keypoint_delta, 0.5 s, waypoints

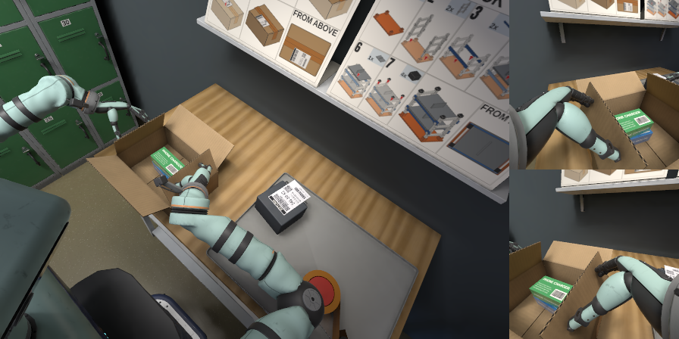R -115 627 402, -53 71 46, 65 0 76, 81, tips 13 -10 103, 17 90 104, 3 89 106. L -296 626 556, 53 71 -46, -65 0 -76, 81, tips 12 10 103, 17 -88 105, 3 -90 105. Base. Camera 793, 9 82 57, 99 -11 0

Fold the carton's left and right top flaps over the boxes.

R461543534500499499499499500t500500500i501499501m500500500 L539543466500499499501498498t500500500i501498499m500500500 B500500500
